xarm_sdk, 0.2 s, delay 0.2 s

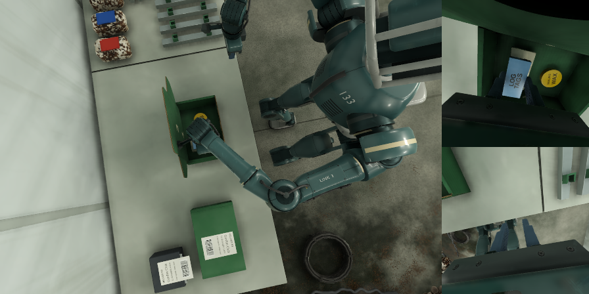R 380 -245 962, 0 0 -100, -1 -100 0, 30. L 545 57 892, 0 0 -100, -1 -100 0, 39. Base. Camera 513 221 1822, -3 -14 -99, -98 20 0
right.set_servo_cartesian([379.8, -244.9, 962.4, -179.9, -0.1, -0.3])
right.set_gripper_position(232)
left.set_servo_cartesian([545.0, 57.0, 892.4, -180.0, -0.1, -0.3])
left.set_gripper_position(300)
base.move(0.0, 0.0, 0.0)

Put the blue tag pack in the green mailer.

right.set_servo_cartesian([379.5, -244.9, 962.5, -179.9, -0.1, -0.3])
left.set_servo_cartesian([545.0, 56.5, 856.5, -179.5, -0.2, -0.3])
left.set_gripper_position(399)
base.move(0.1, 0.1, 0.0)
